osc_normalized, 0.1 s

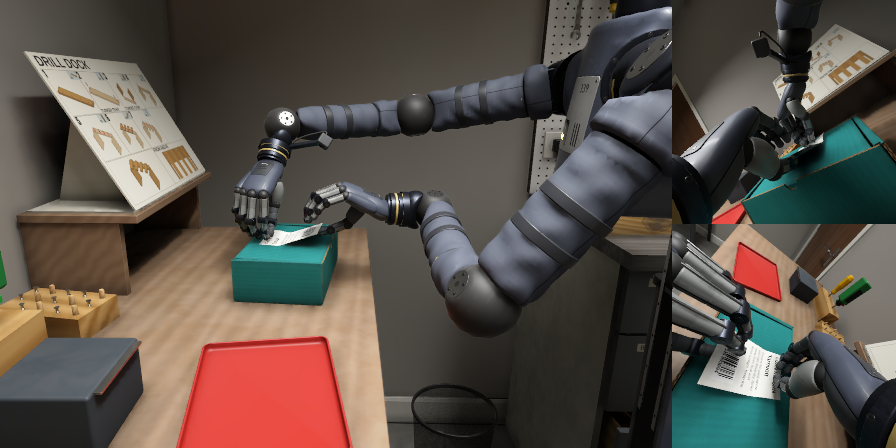R 642 -24 72, 0 3 -100, 16 99 3, 7, tips 16 36 124, 21 58 125, 4 59 125, -13 59 122, -27 62 109. L 547 -31 93, 80 20 -57, -55 -14 -82, 22, tips 17 -27 124, 21 -64 125, 4 -63 125, -12 -64 122, -27 -66 109. Base. Camera 333 835 339, 19 -94 -27, -98 -20 0

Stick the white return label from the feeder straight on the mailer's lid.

[0.000, 0.000, 0.000, 0.000, 0.000, 0.000, 0.77, 0.000, 0.000, 0.000, 0.000, 0.000, 0.000, 0.000, 0.000, 0.000, 0.000, 0.000, 0.000, 0.000, 0.000, 0.000, -0.078, 0.008, -0.003, -0.019, 0.067, -0.012, 0.51, 0.000, 0.000, 0.000, 0.000, -0.007, 0.000, 0.000, 0.000, 0.000, 0.000, 0.000, 0.000, 0.000, 0.000, 0.000, 0.000, 0.000, 0.000]
